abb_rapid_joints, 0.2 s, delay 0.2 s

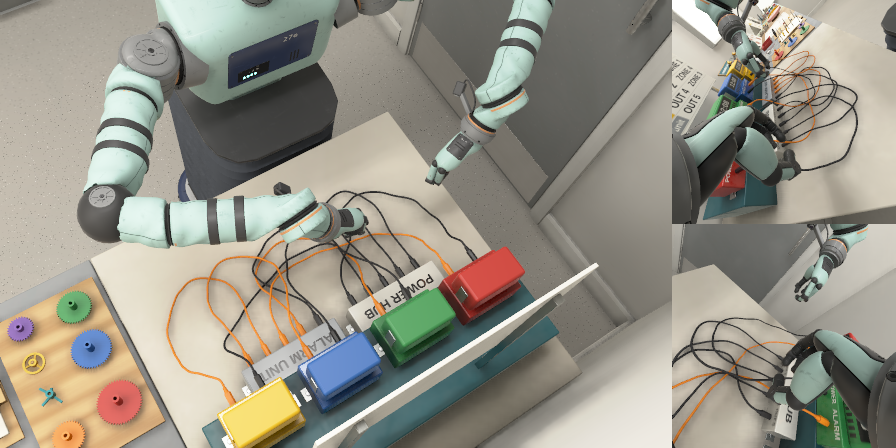R joints 95 59 -72 105 126 -64 -1, 479 -49 161, 1 0 -100, 15 99 0, 7, tips 14 25 90, 15 53 92, 5 36 62. L joints 103 84 -89 116 136 -53 -15, 457 180 157, 0 -1 -100, -31 95 -1, 7, tips 15 -26 90, 15 -54 92, 5 -36 62. Torso joints 218. Base. Camera 850 -384 1290, -32 27 -91, 50 86 8
T_ROB_R: MoveAbsJ [95.3,59.2,-72.0,104.9,126.0,-63.7,-1.1], vmax, fine, tool0;
T_ROB_R: g_MoveTo 6.8;
T_ROB_R: Set_thumb [14.4,25.4,90.2];
T_ROB_R: Set_index [14.8,53.2,91.7];
T_ROB_R: Set_middle [5.3,36.5,61.9];
T_ROB_L: MoveAbsJ [102.8,84.4,-89.4,115.9,135.9,-53.4,-15.3], vmax, fine, tool0;
T_ROB_L: g_MoveTo 6.9;
T_ROB_L: Set_thumb [14.9,-25.5,90.1];
T_ROB_L: Set_index [14.6,-53.6,91.6];
T_ROB_L: Set_middle [5.1,-36.4,62.3];
Set_torso [217.6];
Set_base [0.0,0.0,0.0];

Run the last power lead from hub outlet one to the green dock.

T_ROB_R: MoveAbsJ [91.4,73.8,-68.6,111.1,132.4,-66.4,-4.3], vmax, fine, tool0;
T_ROB_R: g_MoveTo 6.7;
T_ROB_R: Set_thumb [14.3,25.5,90.2];
T_ROB_R: Set_index [14.8,52.9,91.7];
T_ROB_R: Set_middle [5.3,36.3,61.7];
T_ROB_L: MoveAbsJ [102.8,84.3,-89.4,115.8,135.9,-53.5,-15.3], vmax, fine, tool0;
T_ROB_L: g_MoveTo 7.1;
T_ROB_L: Set_thumb [14.3,-24.8,90.4];
T_ROB_L: Set_index [14.5,-53.5,91.7];
T_ROB_L: Set_middle [5.1,-36.6,61.9];
Set_base [0.1,0.0,0.0];
